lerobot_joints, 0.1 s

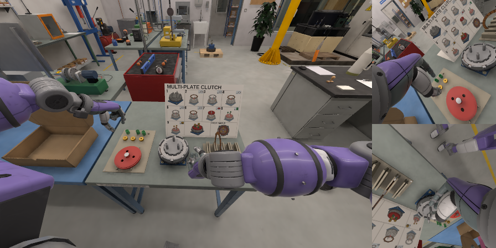R joints 77 29 -100 132 33 -71 -85, 343 46 1014, 83 42 -36, -45 11 -89, 14, tips 11 23 123, 22 53 125, 4 51 125, -10 43 55. L joints 48 98 -54 120 78 -40 17, 368 381 1072, 0 0 -100, -98 22 0, 22, tips 15 -21 125, 15 -72 126, 6 -43 74, -10 -40 66. Torso joints 540. Base. Head 14 45. Camera 82 19 1437, 69 17 -70, 24 -97 0
{"right_j1.pos": 77.2, "right_j2.pos": 28.9, "right_j3.pos": -100.2, "right_j4.pos": 131.7, "right_j5.pos": 32.7, "right_j6.pos": -71.0, "right_j7.pos": -84.8, "right_grip.pos": 14, "right_thumb_x.pos": 11.4, "right_thumb_y.pos": 23.2, "right_thumb_z.pos": 123.5, "right_index_x.pos": 21.5, "right_index_y.pos": 52.5, "right_index_z.pos": 125.4, "right_middle_x.pos": 3.8, "right_middle_y.pos": 51.2, "right_middle_z.pos": 124.8, "right_ring_x.pos": -10.5, "right_ring_y.pos": 43.1, "right_ring_z.pos": 55.2, "left_j1.pos": 48.5, "left_j2.pos": 98.1, "left_j3.pos": -54.4, "left_j4.pos": 119.8, "left_j5.pos": 78.4, "left_j6.pos": -40.1, "left_j7.pos": 17.0, "left_grip.pos": 22, "left_thumb_x.pos": 15.2, "left_thumb_y.pos": -21.2, "left_thumb_z.pos": 124.6, "left_index_x.pos": 15.3, "left_index_y.pos": -72.0, "left_index_z.pos": 125.6, "left_middle_x.pos": 6.3, "left_middle_y.pos": -43.4, "left_middle_z.pos": 74.1, "left_ring_x.pos": -9.9, "left_ring_y.pos": -40.3, "left_ring_z.pos": 66.1, "t1.pos": 539.6, "forward.pos": 0.0, "left.pos": 0.0, "turn_left.pos": 0.0, "pan.pos": 13.8, "tilt.pos": 44.6}

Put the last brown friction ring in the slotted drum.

{"right_j1.pos": 76.3, "right_j2.pos": 34.2, "right_j3.pos": -93.9, "right_j4.pos": 132.3, "right_j5.pos": 40.4, "right_j6.pos": -67.5, "right_j7.pos": -78.5, "right_grip.pos": 14, "right_thumb_x.pos": 11.2, "right_thumb_y.pos": 23.8, "right_thumb_z.pos": 123.5, "right_index_x.pos": 21.5, "right_index_y.pos": 51.9, "right_index_z.pos": 125.2, "right_middle_x.pos": 3.7, "right_middle_y.pos": 50.5, "right_middle_z.pos": 124.8, "right_ring_x.pos": -10.4, "right_ring_y.pos": 42.7, "right_ring_z.pos": 55.5, "left_j1.pos": 48.5, "left_j2.pos": 98.1, "left_j3.pos": -54.3, "left_j4.pos": 119.9, "left_j5.pos": 78.3, "left_j6.pos": -40.2, "left_j7.pos": 17.1, "left_grip.pos": 22, "left_thumb_x.pos": 15.2, "left_thumb_y.pos": -21.4, "left_thumb_z.pos": 123.8, "left_index_x.pos": 15.6, "left_index_y.pos": -72.7, "left_index_z.pos": 125.1, "left_middle_x.pos": 6.2, "left_middle_y.pos": -43.5, "left_middle_z.pos": 74.2, "left_ring_x.pos": -9.9, "left_ring_y.pos": -40.3, "left_ring_z.pos": 66.2, "t1.pos": 539.6, "forward.pos": -0.1, "left.pos": -0.1, "turn_left.pos": 0.0, "pan.pos": 13.8, "tilt.pos": 44.6}
